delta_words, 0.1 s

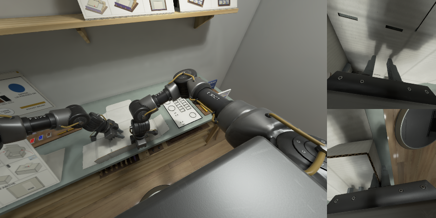R -152 628 275, -21 98 -2, 43 7 -90, 3. L -268 625 345, 38 91 18, -43 0 90, 32. Base. Head -25 48. Camera 651, 0 74 67, 100 0 0

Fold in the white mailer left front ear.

R down 12 tipaway 0 close 3 L left 5 up 46 near 6 tipaway 1 cw 3 tipleft 2 close 32 B500500500
